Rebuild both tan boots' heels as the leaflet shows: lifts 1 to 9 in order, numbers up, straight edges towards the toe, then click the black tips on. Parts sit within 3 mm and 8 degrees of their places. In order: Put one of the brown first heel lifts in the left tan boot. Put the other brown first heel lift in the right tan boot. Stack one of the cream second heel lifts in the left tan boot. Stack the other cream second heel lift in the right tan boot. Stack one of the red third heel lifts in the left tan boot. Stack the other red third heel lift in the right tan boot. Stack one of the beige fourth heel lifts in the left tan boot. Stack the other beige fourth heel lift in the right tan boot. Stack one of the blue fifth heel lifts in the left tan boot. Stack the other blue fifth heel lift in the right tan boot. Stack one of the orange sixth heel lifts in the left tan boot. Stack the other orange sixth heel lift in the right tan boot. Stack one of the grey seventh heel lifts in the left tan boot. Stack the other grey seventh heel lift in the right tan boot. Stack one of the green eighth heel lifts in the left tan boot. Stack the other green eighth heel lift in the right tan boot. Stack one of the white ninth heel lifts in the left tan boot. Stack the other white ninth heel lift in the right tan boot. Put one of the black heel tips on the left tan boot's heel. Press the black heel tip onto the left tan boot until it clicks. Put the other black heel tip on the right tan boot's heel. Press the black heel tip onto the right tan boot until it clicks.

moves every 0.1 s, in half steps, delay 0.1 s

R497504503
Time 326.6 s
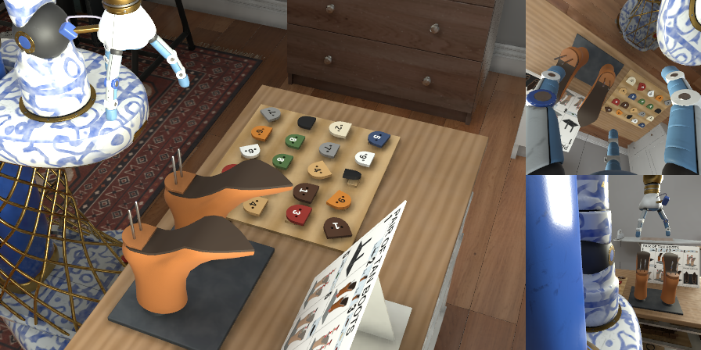C542 R440678505499600500534500594142t500418647i571541647m429541647e377600565

B501504500
B504515500
B508529500
B512541500
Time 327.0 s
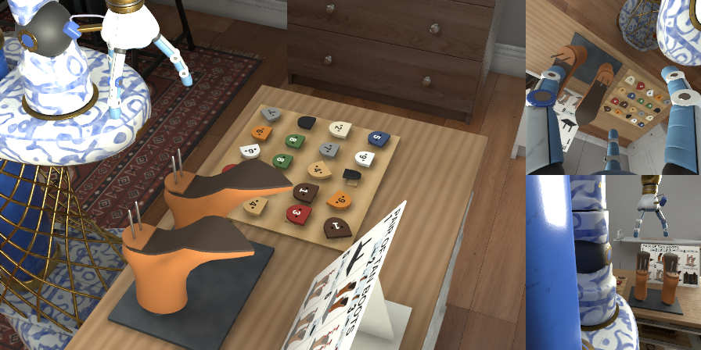C542 R443678510499600501534500594142t500418647i571541647m429541647e381600570

B514549500
B514553500
B514553500
B513547501
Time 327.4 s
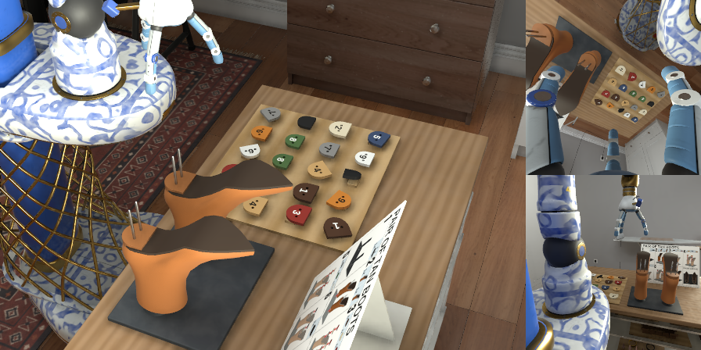C542 R457678529499600500534500594142t500418647i571541647m429541647e394600588

B511538501
R496500499 B507525500
B503512500
hold
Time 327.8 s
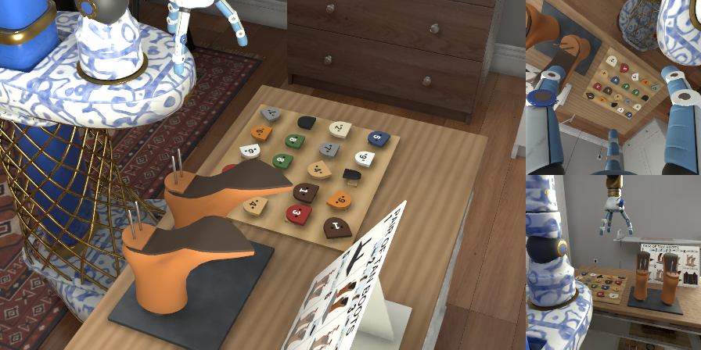C542 R464678539499600500534500594142t500418647i571541647m429541647e401600598

hold
hold
hold
hold
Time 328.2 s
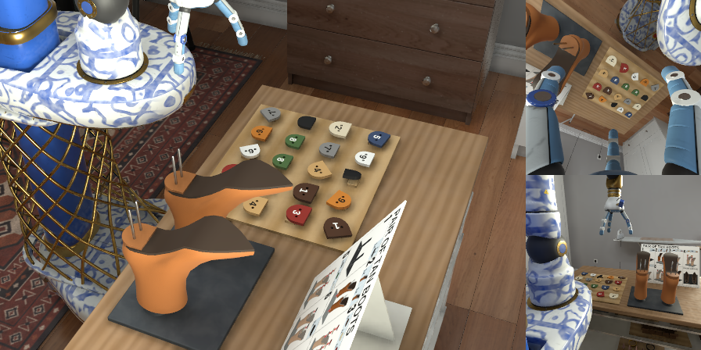C542 R464678538499600500534500594142t500418647i571541647m429541647e401600598

hold
R497506503
R497520503e548518479
R497534501e548536479
R497546501e547546476
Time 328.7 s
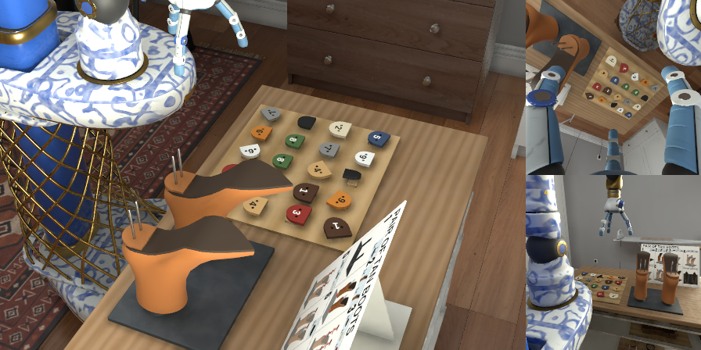C542 R464681539499600500534500594142t500418647i571541647m429541647e401603598

R496550501e547544476
R496550501e548544479
R497540501e548544479
R497524501e543538479
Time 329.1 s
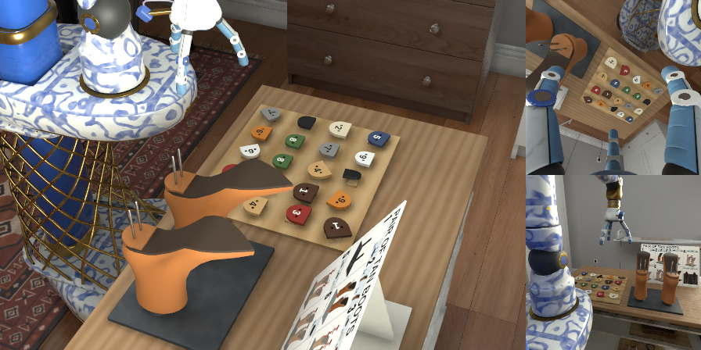C542 R464691538499600500534500594142t500418647i571541647m429541647e402613598

hold
hold
hold
hold
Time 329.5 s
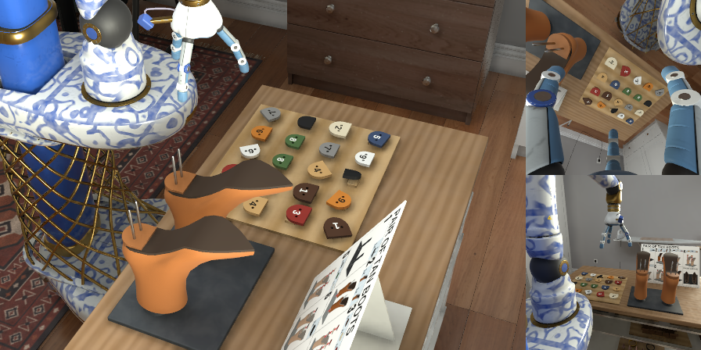C542 R464693538499600500534500594142t500418647i571541647m429541647e401615598

R496502501
R499506502t500505500i496498500m504498500
R508514503500502500500t500510500i491495500m509495500
R516526502500506500500t500511500i490494500m510494500
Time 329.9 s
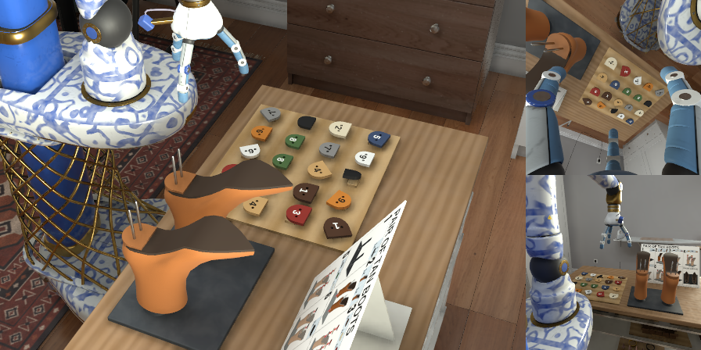C542 R465694539499600500534500594141t500422647i568539647m432539647e401615598

R527536501500510500500t500509500i491495500m509495500
R537546502500512500500t500507500i491495500m509495500
R548556502498516499500t500505500i491495500m509495500
R554562502499520497500t500505500i491495500m509495500
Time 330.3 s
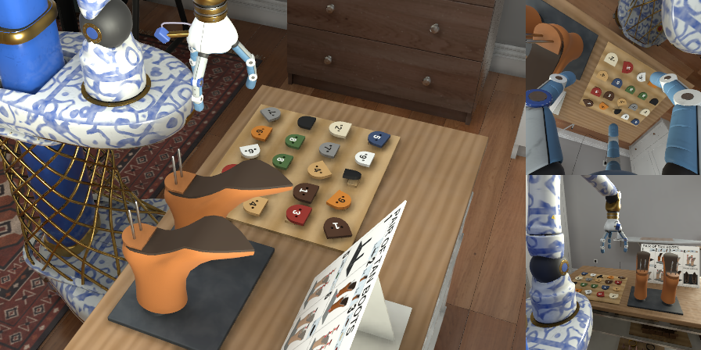C542 R474704539499600500543500590111t500435647i554531647m446531647e411615594

R558562503501520498500t500506500i491495500m509495500
R558562503501520498500t500508500i491495500m509495500
R560564504499520497500t500508500i491494500m509494500
R558564503499520497500t500508500i490494500m510494500
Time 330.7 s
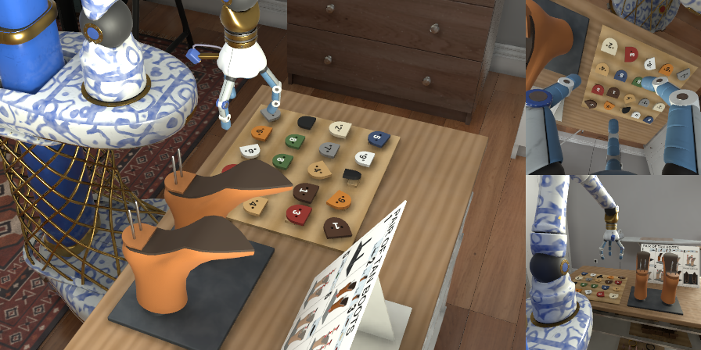C542 R485716539499600501554500584092t500442647i545526647m455526647e421617590

R560566504498520499500t500508500i490494500m510494500
R559568502498522499500t500508500i496498500m504498500
R556568503499522497500t500509500i495497500m505497500
R554568502499520497500t500512500
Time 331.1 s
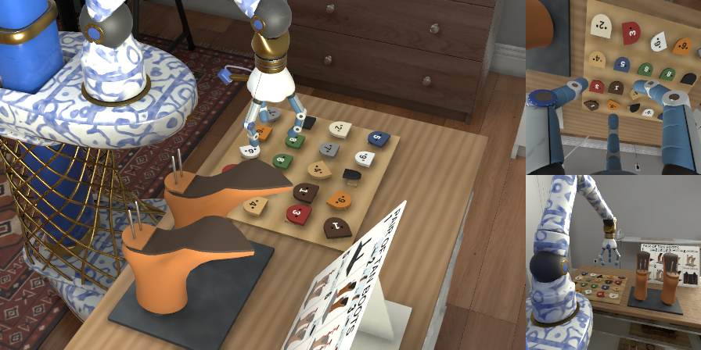C542 R500732539499600500568501573069t500454647i535520647m465520647e440624585

R552570503499520497500t500508499i488493497m512493497
R548572502499518497500t500501499i499499499m501499499
R539570503499516497500t500504499i498499499m502499499
R529562502501512498500t500502500i504503501m496503501
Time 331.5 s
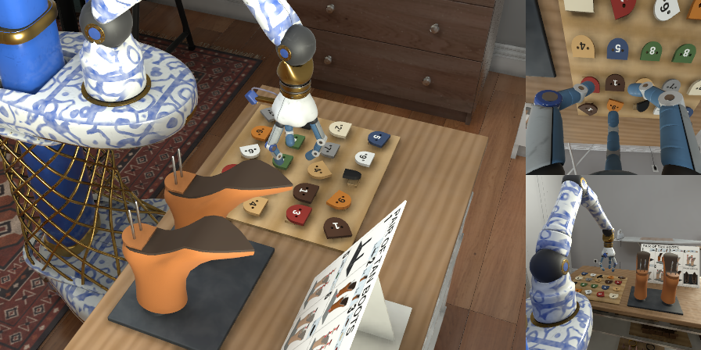C542 R510747540499600500577501563056t500461646i530517646m470517646e453633582

R518552502i503502501
R511542500499504497500
R504530501
R499520502
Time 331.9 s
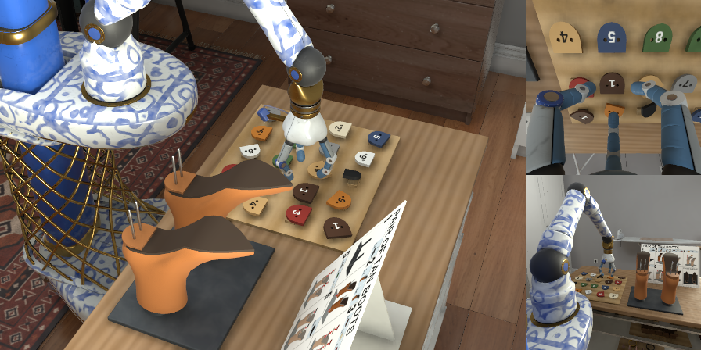C542 R514756540500600500580500560058t500463646i532519647m468519647e458638580

R497512501
R497508501
R497506501
hold
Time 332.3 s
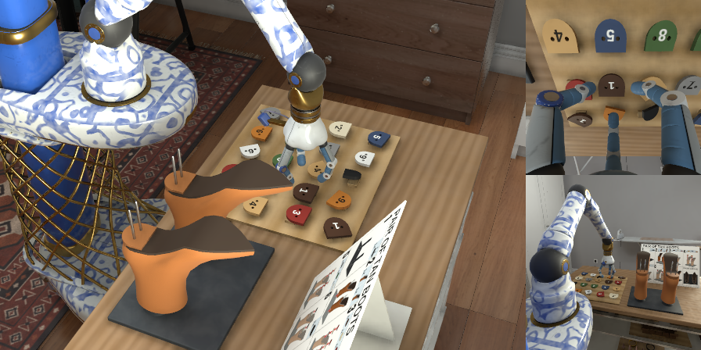C542 R514758540500600500580500560059t500463646i532519647m468519647e459639579

hold
R496502501
hold
hold
hold
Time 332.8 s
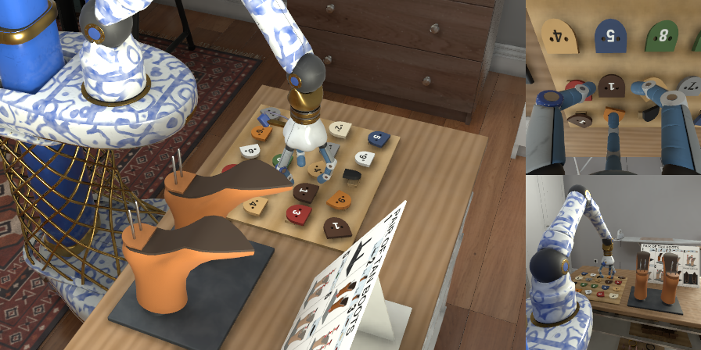C542 R514759540500600500580500561059t500463646i532519647m468519647e459639579

hold
hold
R496500501
hold
R496500501
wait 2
R497526497
R498548493
R498554493e551564482
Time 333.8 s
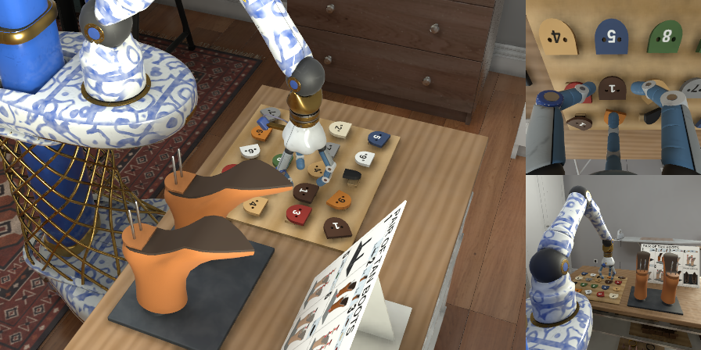C542 R514764539500600500580500561059t500463646i532519647m468519647e461642577

R496544499
R497528501
hold
hold
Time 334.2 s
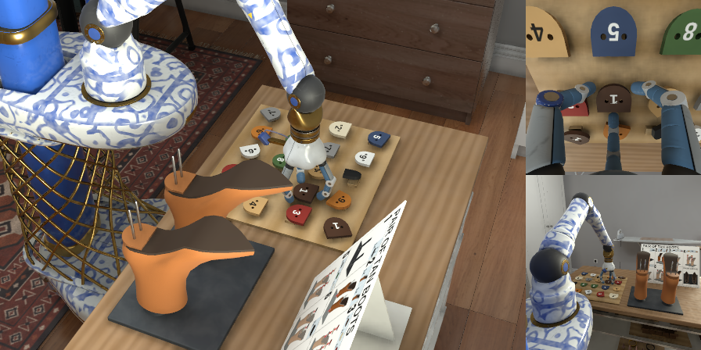C542 R514770539500600500580500561059t500463646i532519647m468519647e464646577

hold
R496502501t500504500i496497500m504497500
hold
R497502501t500504500i496497500m504497500
R497502501t500504500i495498500m504498500
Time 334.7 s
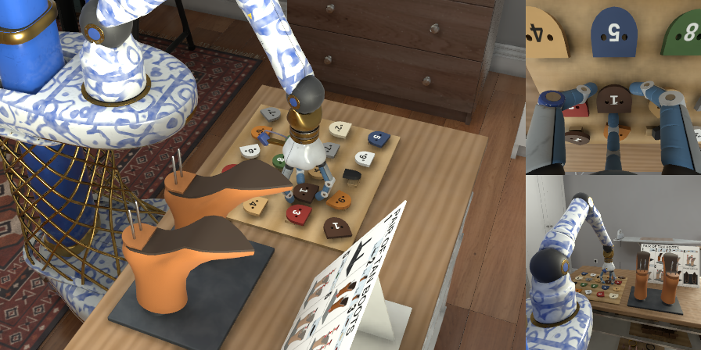C542 R513770539500600500580500561052t500466646i530517647m471517647e464646576

Rt500504500i495498500m504498500
R497498501t500501500i499500500m500501500
R496480501t500505498i492496497m508496497
R492454497t500510497i485491494m515491494
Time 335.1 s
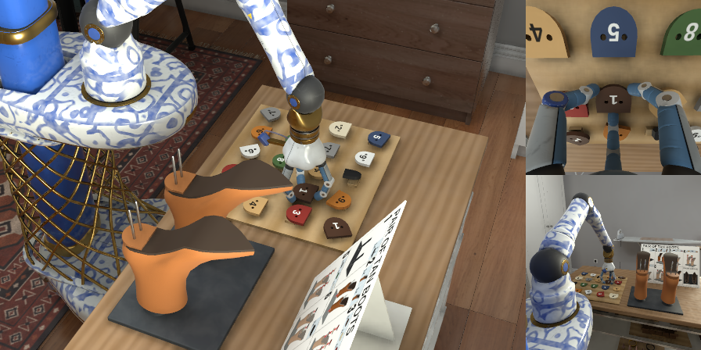C542 R514770539500600500580500561048t500469647i528516647m472516647e464645577

R482426491t500515495i480488491m521488491
R469404485
R455392476i481490492
R444386468
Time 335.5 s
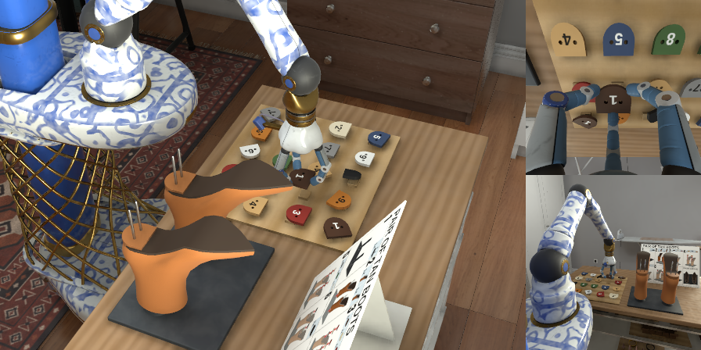C542 R509753536501600500580500561045t500470646i527514646m473515646e453634579

R438390466
R431392461
R428396458
R424398456
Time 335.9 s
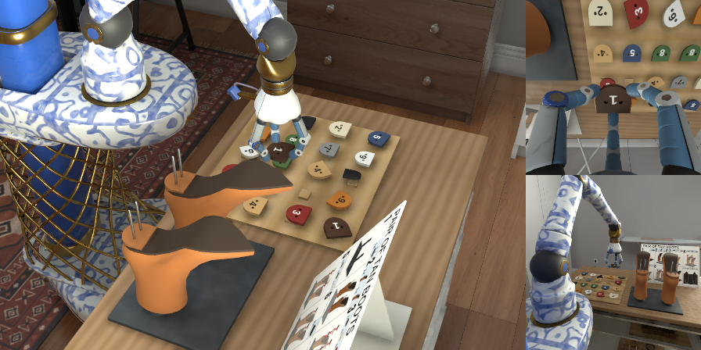C542 R498732530501600500580499561045t500470646i527514646m473515646e441626581

R420402455
R417406452
R416410449
R410416447
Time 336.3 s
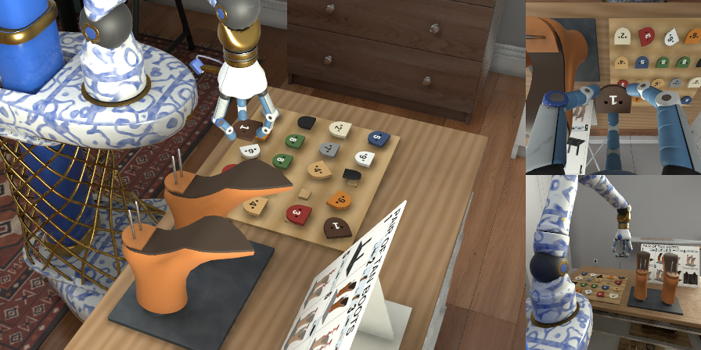C542 R480709519501600500580499561045t500470646i527514646m473515646e425619584

R405426445
R407440446499502502500i480491492m519489492
R419460453
R433480462
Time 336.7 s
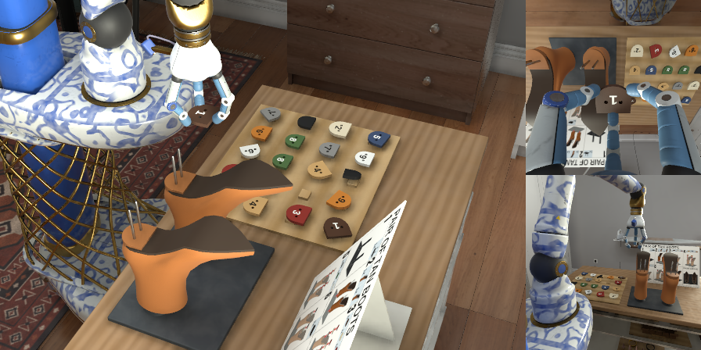C542 R464695509501600500580500560045t500470646i526514646m473515646e419618583

R452496475
R469502485
R482504491
R489504494
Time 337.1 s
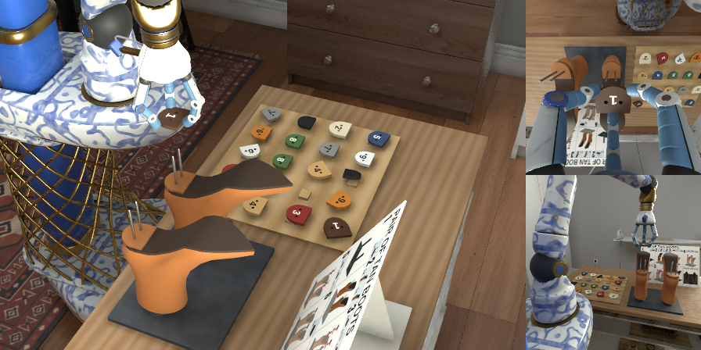C542 R453692503500600500580500560045t500470646i526515646m473515646e418618581

hold
hold
hold
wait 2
R500526500500498500500
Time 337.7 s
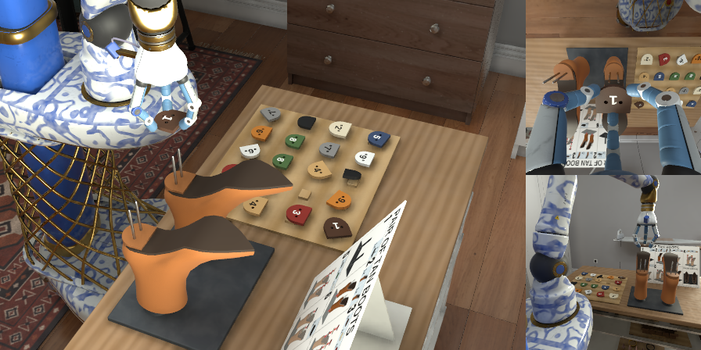C542 R452693502500600500580500560045t500470646i526515646m473515646e418619581

R503552499
R502566501
R497564501498498499500e546518472
R496546501
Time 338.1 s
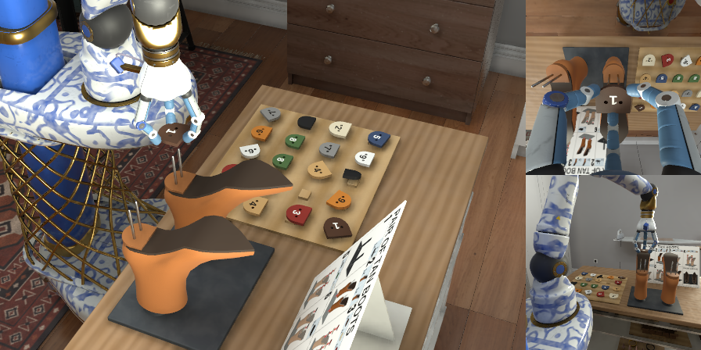C542 R453703502500600500579500561045t500470646i526515646m473515646e421620579

R497526501
hold
hold
hold
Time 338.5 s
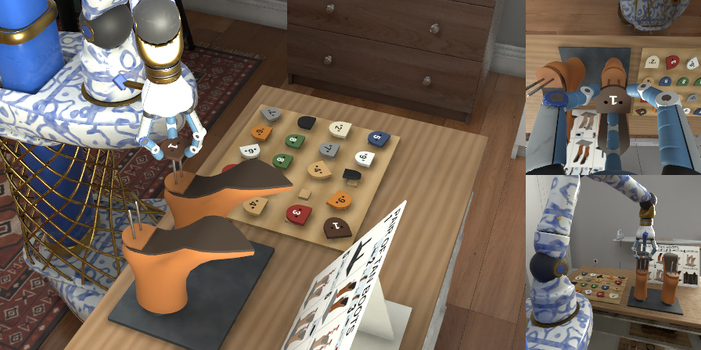C542 R453708502500600499579500561045t500470646i526515646m473515646e421620579

R497504501
R497506501
R496508501
R496510501500502500500
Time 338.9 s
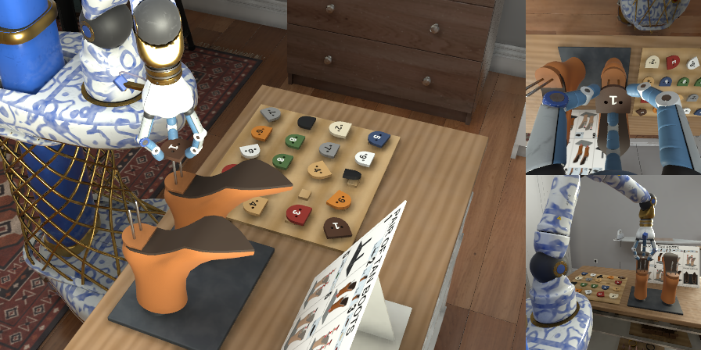C542 R453709502500600499579500561045t500470646i526515646m473515646e422620579

R497510501
R497508501
hold
hold
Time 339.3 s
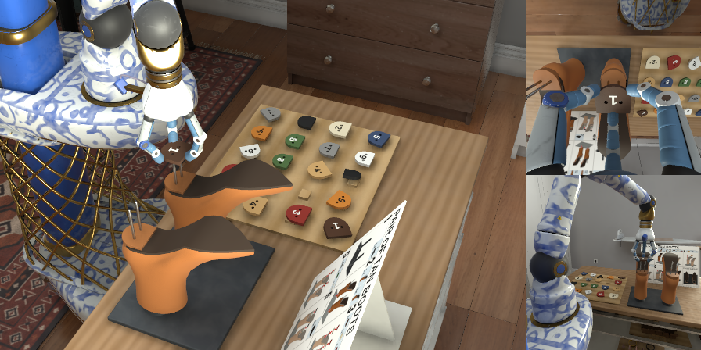C542 R453711502500600499579500561045t500470646i526515646m473515646e422620578

hold
R497520501
R497540501m520490492
R498548499
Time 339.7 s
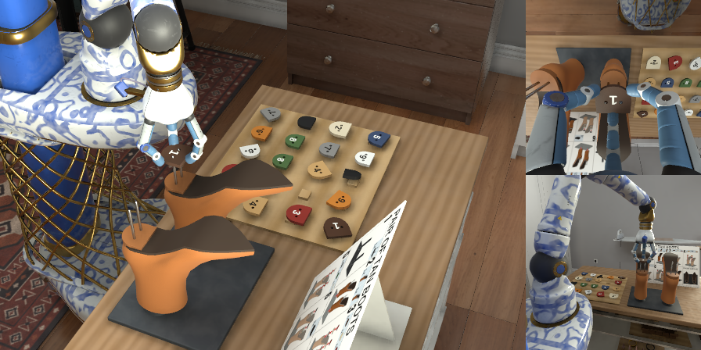C542 R453715502500600499579500561045t500470646i526515646m473515646e423621577

R496546499
R498546499
R497544501
R497532501
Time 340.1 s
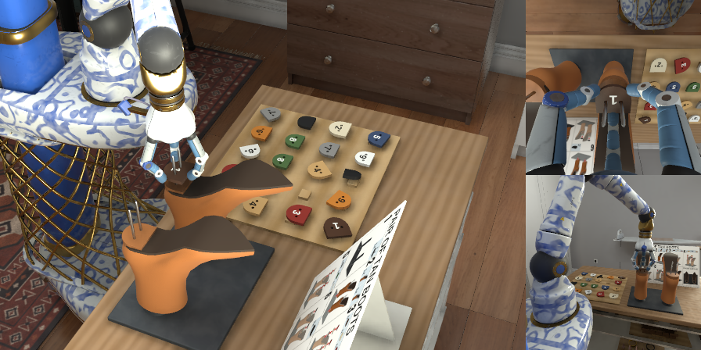C542 R453724502500600499579500561045t500470646i526515646m474515646e426622574

R497518501
R498508499
hold
hold
Rt500507498i490495497m510495497
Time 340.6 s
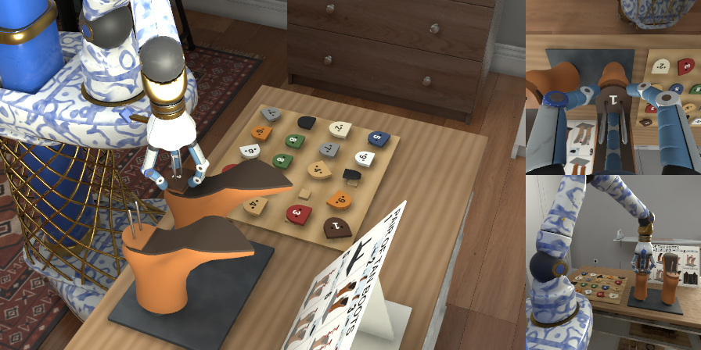C542 R453726502500600499579500561045t500470646i527514646m474515646e426623573

R497502501t500501500i499500500m500500501
Rt500499500i500501500m499500500
Rt500499500i501501500m498501500
Rt500498500m498501500
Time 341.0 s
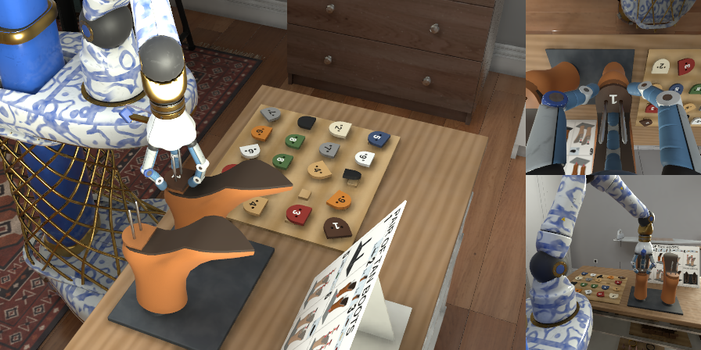C542 R453726502500600499579500561048t500468647i529515647m473515646e426623573

R498498499t500498499i501501499m497502500
R497480501t500495500i504503500m494504501
R496454501t500496500
R496424501500502500500t500498500i502502500
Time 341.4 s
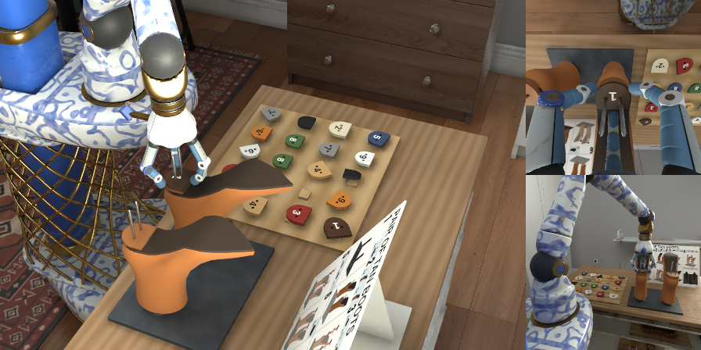C542 R453722502500600499579500561057t500463646i532517647m468518646e425622575

R502404501500508500500
R524404504500516500500
R552416510502522501500
R586440513502528501500
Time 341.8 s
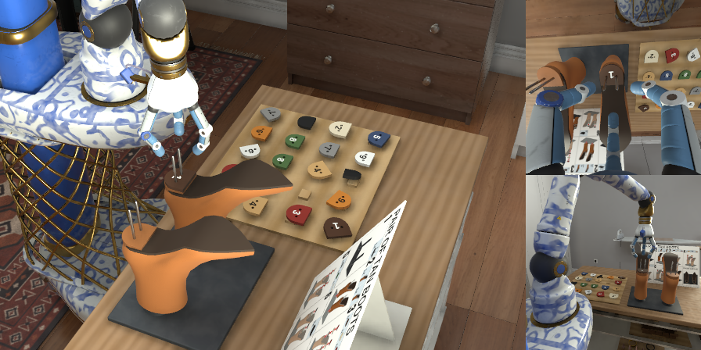C542 R459702503500600499585501552059t500463646i532518646m467519647e422620579

R610466517500534500500
R624492520500538500500
R626512521501538498500
R622532520501536498500e614564464
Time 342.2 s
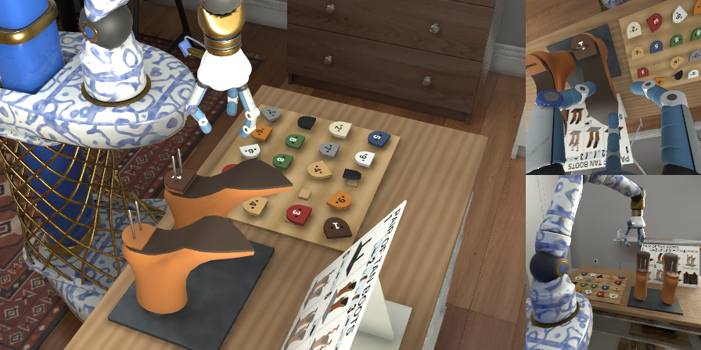C542 R481698505499600499595501531059t500463646i532518646m467519647e430623578

R619548518501536498500e618574467
R610564517501536498500e612584465
R600576516499538497500
R590590517499538497500
